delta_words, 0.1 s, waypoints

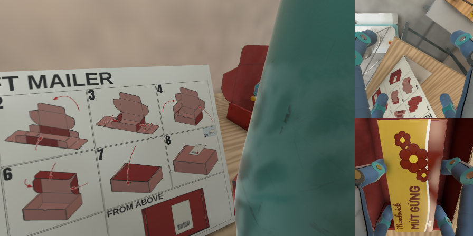R 387 171 530, 0 100 1, -40 1 -92, 80, tips 0 -47 123, 45 0 123, 0 46 123, -46 0 123. L -403 -60 -112, -1 100 2, -98 0 -21, 113, tips 0 63 123, 63 0 123, 0 -63 123, -64 0 123. Base. Head -57 27. Camera 1068, 0 45 89, 100 0 0

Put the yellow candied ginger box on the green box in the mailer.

R down 50 tipaway 0 close 14t500522496i465500489m500465490r535500490 L right 0 tipaway 0 open 1t500501500i500500500m500500500r501500500 B500500500 E501500
